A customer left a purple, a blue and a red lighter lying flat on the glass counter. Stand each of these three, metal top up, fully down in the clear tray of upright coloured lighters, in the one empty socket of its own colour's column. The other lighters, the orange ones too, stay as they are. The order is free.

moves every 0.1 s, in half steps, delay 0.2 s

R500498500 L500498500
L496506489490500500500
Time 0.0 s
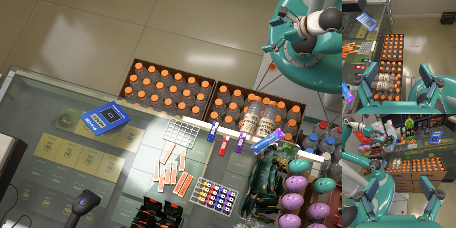C567 R525844573491536407404521517096e598819604 L540849456425563519531508595096e646849448

L488516472472500501491
L479532453451502497500
L474550440429506493480
L473558434420512485500
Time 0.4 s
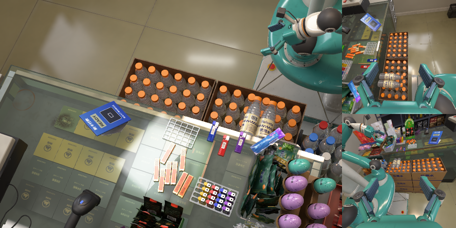C567 R525844573491536407404521517096e598819604 L539852452424565510531522593093e645849448

L475558435418516477500e477454549
L477560435421520470488e468444547
L478562437423522462500e453444521
L478564437428526453481e436436514
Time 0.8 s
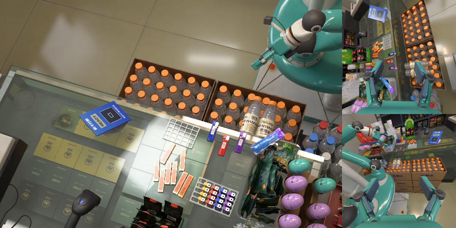C567 R525844573491536407404521517096e598819604 L533864439433571478545563563074e642841455

L477566435433530446500
L478568437440534440485
L478572437447538435500
L477578433454542431495
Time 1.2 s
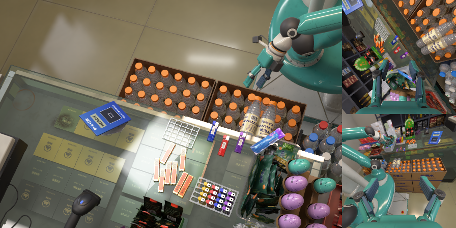C567 R525844573491536407404521518096e598819604 L528878425452574452578561515050e629827461

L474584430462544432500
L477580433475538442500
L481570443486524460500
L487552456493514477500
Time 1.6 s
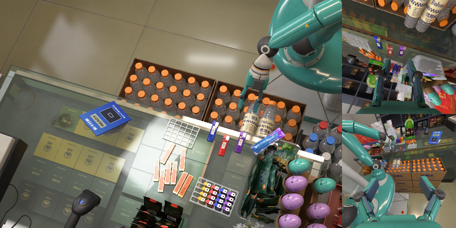C567 R525844574491536407404521518096e598819604 L522896411472576441596515475041e601814461

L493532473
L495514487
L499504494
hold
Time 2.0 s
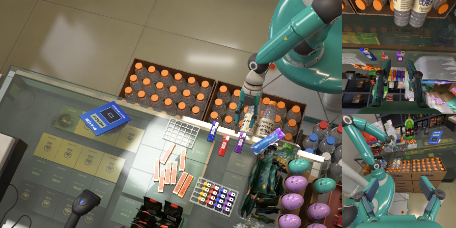C567 R525844573491536407404521518096e598819604 L519906403478577440594500465041e582812456

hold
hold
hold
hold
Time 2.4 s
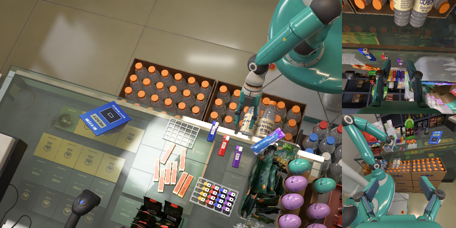C567 R525844573491536407404521517096e598819604 L519907403478577440594500466041e581812455

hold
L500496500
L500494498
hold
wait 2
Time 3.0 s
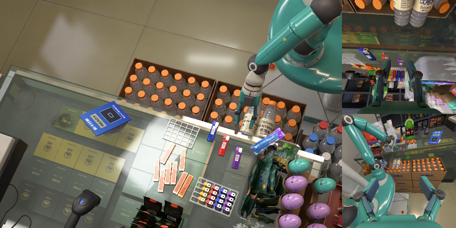C567 R525844573491536407404521517096e598819604 L519906403478577440594500466041e581812455

L497494486498498500500
L494490469498496500500
L488498447500492500500
L486510436500490500494
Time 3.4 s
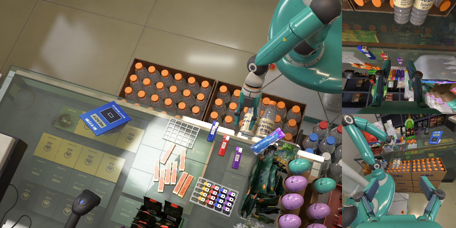C567 R525844574491536407404521517096e598819604 L519906400478576439594500467041e581812455

L484524438500492500500
L485530446500496500493
L490528459
L495524473
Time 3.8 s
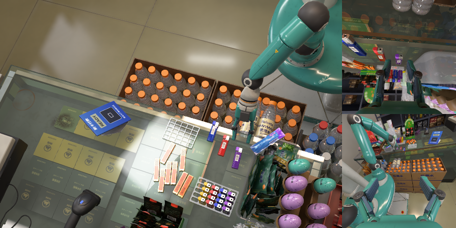C567 R525844573491536407404521517096e598819604 L515909388482577438596500472036e572814450

L495516485
L496510491
L499504494
hold
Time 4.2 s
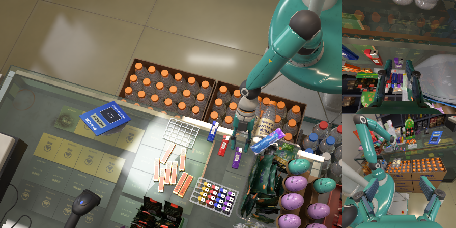C567 R525844573491536407404521517096e598819604 L514914382482577438596500472034e565817445

hold
L502498502500500500477
hold
L500498500
hold
